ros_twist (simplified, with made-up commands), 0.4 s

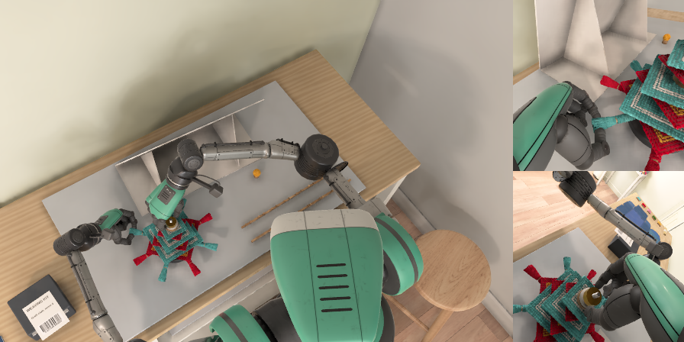R 466 170 979, 0 -2 -100, -27 96 -2, 18, tips 15 23 125, 15 69 126, 7 43 74, -10 40 65, -21 39 59. L 543 249 843, -37 -43 -82, -77 64 1, 5, tips 16 -31 107, 18 -58 110, 6 -45 63, -10 -43 55, -22 -42 51. Base. Camera -45 374 2261, 35 -33 -88, -57 -82 8

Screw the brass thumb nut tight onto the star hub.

right_twist: {linear: {x: -0.002, y: 0.002, z: 0.002}, angular: {x: 0.02, y: 0.00, z: 0.59}}
right_gripper: {position: 0.000}
right_thumb: {thumb_x: 0.000, thumb_y: 0.003, thumb_z: -0.003}
right_index: {index_x: 0.001, index_y: -0.008, index_z: -0.002}
right_middle: {middle_x: 0.000, middle_y: 0.000, middle_z: 0.000}
right_ring: {ring_x: 0.000, ring_y: 0.000, ring_z: 0.000}
right_little: {little_x: 0.000, little_y: 0.000, little_z: 0.000}
left_twist: {linear: {x: 0.000, y: 0.000, z: 0.000}, angular: {x: 0.00, y: 0.00, z: 0.00}}
left_gripper: {position: 0.000}
left_thumb: {thumb_x: 0.000, thumb_y: 0.000, thumb_z: 0.000}
left_index: {index_x: 0.000, index_y: 0.000, index_z: 0.000}
left_middle: {middle_x: 0.000, middle_y: 0.000, middle_z: 0.000}
left_ring: {ring_x: 0.000, ring_y: 0.000, ring_z: 0.000}
left_little: {little_x: 0.000, little_y: 0.000, little_z: 0.000}
cmd_vel: {linear: {x: 0.000, y: 0.000}, angular: {z: 0.000}}
